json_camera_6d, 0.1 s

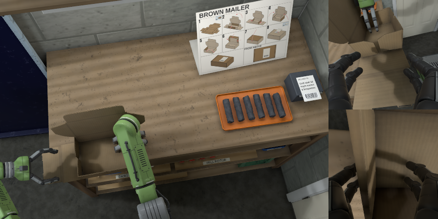R -142 143 1416, -4 31 95, -97 22 -12, 90, tips 18 -53 147, 18 53 147, -18 53 147, -18 -52 147. L -438 222 1340, 88 -2 48, 9 99 -12, 91, tips 18 53 147, 18 -53 147, -18 -53 147, -18 53 147. Base. Camera 2204, -1 -37 -93
{"right": {"position": [-0.142, 0.143, 1.416], "rotation": [0.248, 0.923, -0.294, -0.968, 0.222, -0.117], "gripper": 0.090, "thumb": [0.018, -0.053, 0.147], "index": [0.018, 0.053, 0.147], "middle": [-0.018, 0.053, 0.147], "ring": [-0.018, -0.052, 0.147]}, "left": {"position": [-0.438, 0.222, 1.340], "rotation": [0.475, -0.144, -0.868, 0.089, 0.989, -0.116], "gripper": 0.091, "thumb": [0.018, 0.053, 0.147], "index": [0.018, -0.053, 0.147], "middle": [-0.018, -0.053, 0.147], "ring": [-0.018, 0.053, 0.147]}, "base": [0.000, 0.000, 0.000]}

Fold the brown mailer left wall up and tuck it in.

{"right": {"position": [-0.139, 0.150, 1.428], "rotation": [0.247, 0.924, -0.293, -0.969, 0.232, -0.084], "gripper": 0.075, "thumb": [0.018, -0.053, 0.147], "index": [0.018, 0.046, 0.149], "middle": [-0.018, 0.053, 0.146], "ring": [-0.018, -0.052, 0.147]}, "left": {"position": [-0.446, 0.224, 1.335], "rotation": [0.471, -0.088, -0.878, 0.059, 0.996, -0.068], "gripper": 0.091, "thumb": [0.018, 0.053, 0.147], "index": [0.018, -0.053, 0.147], "middle": [-0.018, -0.053, 0.147], "ring": [-0.018, 0.053, 0.147]}, "base": [0.000, 0.000, 0.000]}
